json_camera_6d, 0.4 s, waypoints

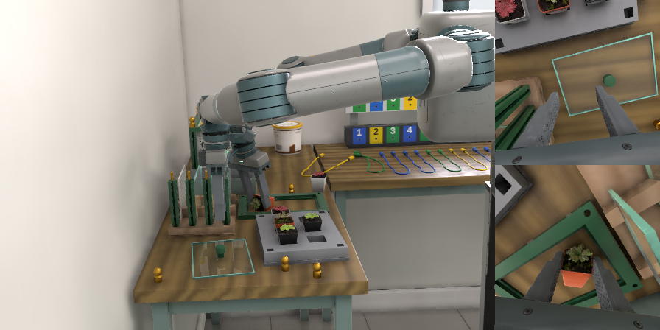R 36 109 1785, 25 87 44, -72 -14 68, 48. L -68 116 1509, 4 97 25, -1 25 -97, 60. Base. Camera 586, -5 -97 -25
{"right": {"position": [0.036, 0.109, 1.785], "rotation": [-0.648, 0.481, -0.591, -0.721, -0.137, 0.679], "gripper": 0.048}, "left": {"position": [-0.068, 0.116, 1.509], "rotation": [0.999, -0.039, -0.018, -0.008, 0.248, -0.969], "gripper": 0.060}, "base": [0.000, 0.000, 0.000]}

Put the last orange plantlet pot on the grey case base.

{"right": {"position": [0.039, 0.076, 1.778], "rotation": [-0.677, 0.349, -0.648, -0.721, -0.140, 0.679], "gripper": 0.047}, "left": {"position": [-0.068, 0.116, 1.510], "rotation": [0.999, -0.044, -0.014, -0.003, 0.248, -0.969], "gripper": 0.060}, "base": [0.000, 0.000, 0.000]}
